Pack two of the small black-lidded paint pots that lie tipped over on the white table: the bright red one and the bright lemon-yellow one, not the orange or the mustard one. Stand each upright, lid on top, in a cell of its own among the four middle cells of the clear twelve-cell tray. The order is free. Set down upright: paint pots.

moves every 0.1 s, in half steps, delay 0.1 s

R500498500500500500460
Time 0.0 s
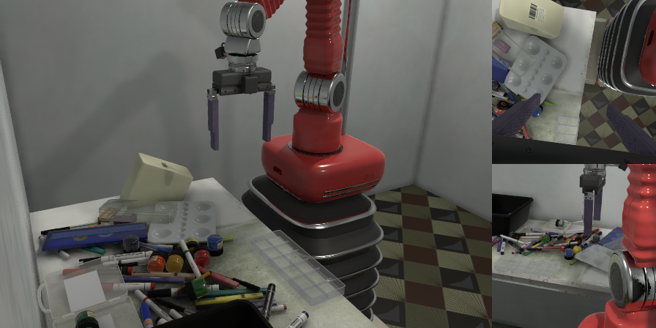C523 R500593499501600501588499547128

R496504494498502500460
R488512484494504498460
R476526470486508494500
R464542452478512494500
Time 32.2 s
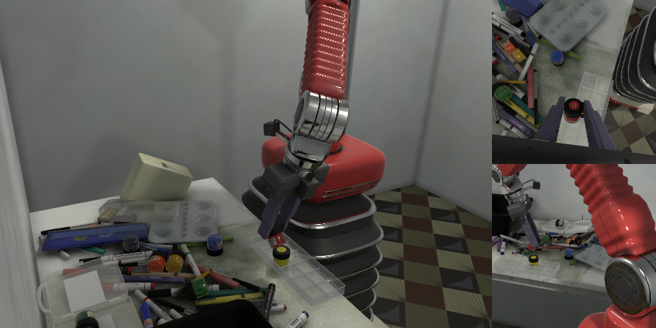C523 R518621446474592529578502563036

R544496498530496522500
R542502498530496522500
R538510498530498524500
R532518500530498524500
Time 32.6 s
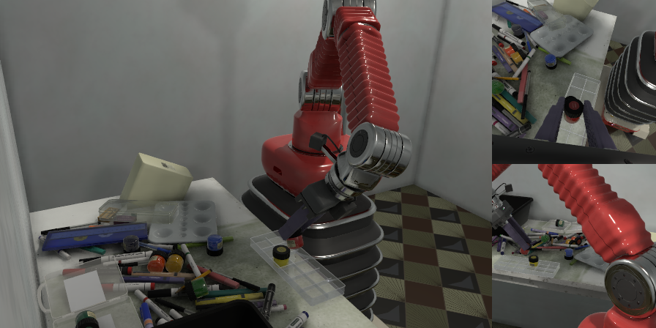C523 R527620446458577547576501565036

R526524500530496524500
R522526498528496522500
R518520498522498516500
R512512500514498510500
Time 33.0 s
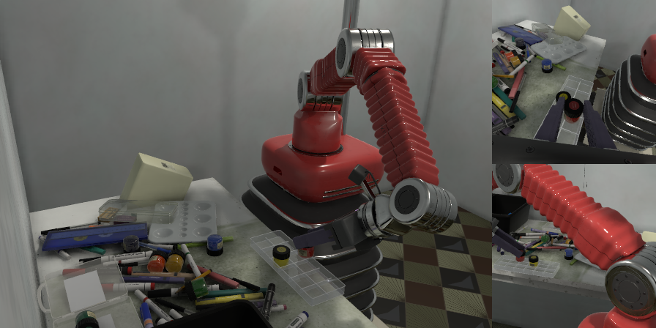C523 R534625445444556561574500567036

R506504500
R500500500502500502500
hold
hold
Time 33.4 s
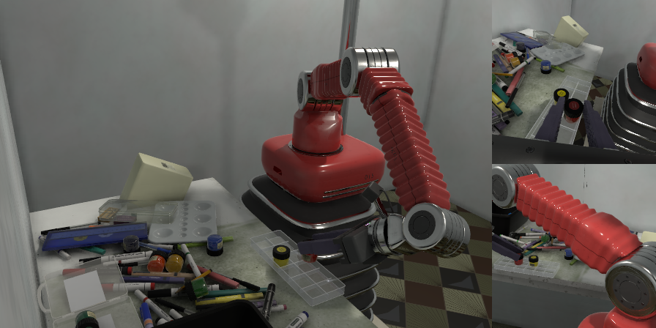C523 R535627445441550564574499568036

R500498502
R500500502
R498504502
R496510502498500498500
R496514502
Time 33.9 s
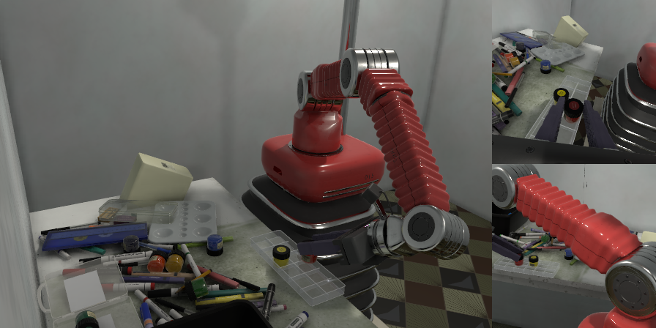C523 R535628445441549564574499568036

R496518502
R498520500
R498516500
R500510500
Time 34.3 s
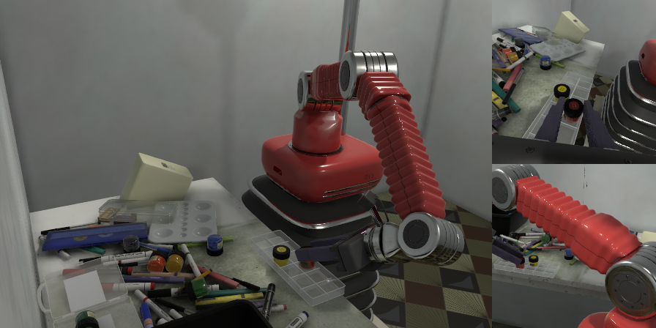C523 R534632445442550564574499568036

R500506500500500500514
R500500500500500500510
hold
hold
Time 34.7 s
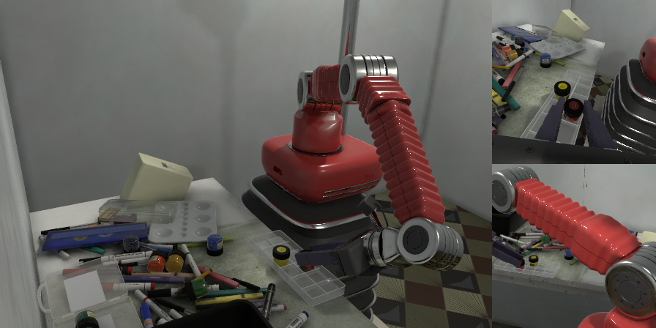C523 R534634445442550564574499568036

hold
hold
hold
hold
R502486498
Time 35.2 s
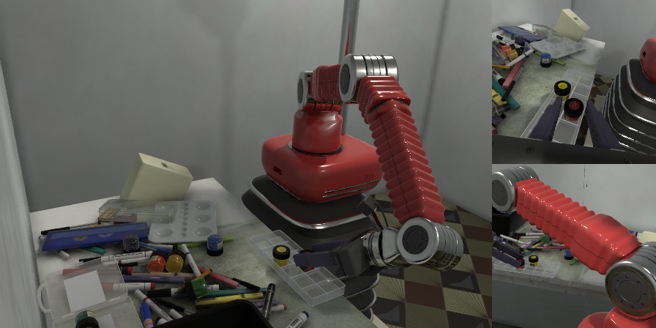C523 R534634445442550564574499568046

R506472496
R508450492496500496500
R506430492494500494500
R504418496490500492500
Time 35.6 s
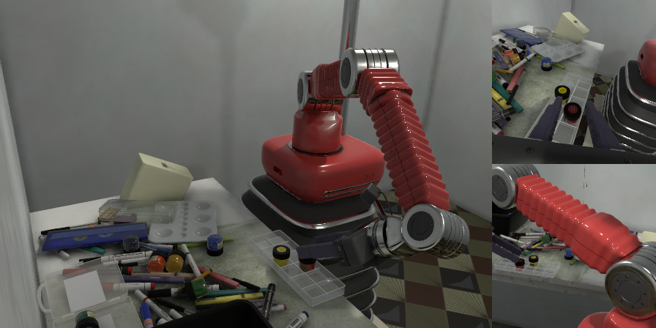C523 R536626444443553563573499568046

R502422498488500490500
R500438500490500492500
R500460500494500494500
R500480500
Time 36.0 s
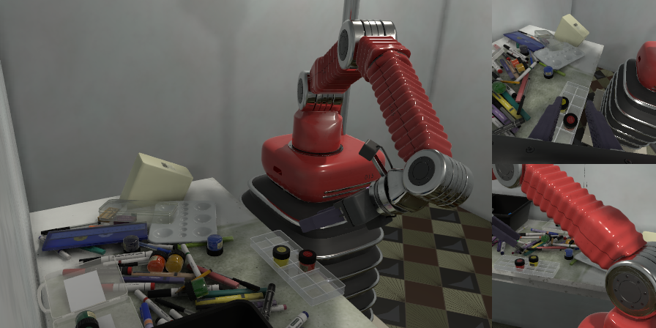C523 R536612443446560558573500568046

hold
hold
hold
hold
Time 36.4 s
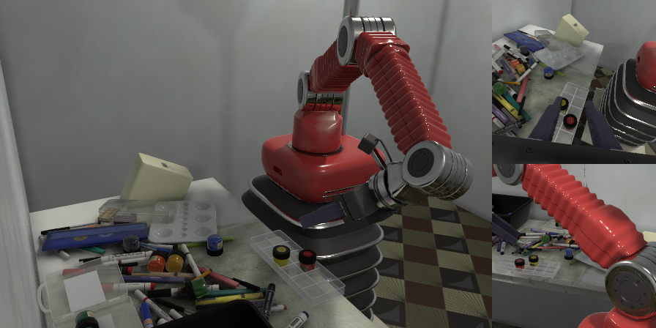C523 R536611443447561558573499568046

hold
hold
hold
hold
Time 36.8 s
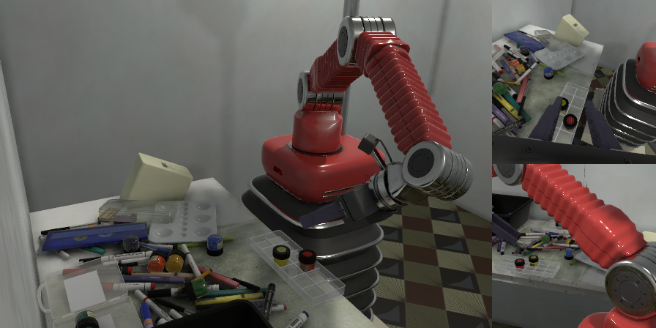C523 R536611443447561558573499568046

hold
hold
hold
hold
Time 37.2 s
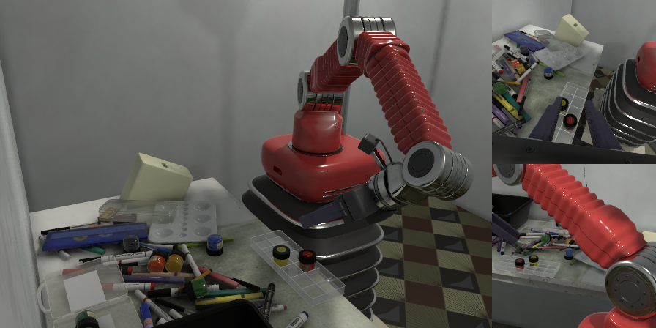C523 R536611443447561558573499568046

done
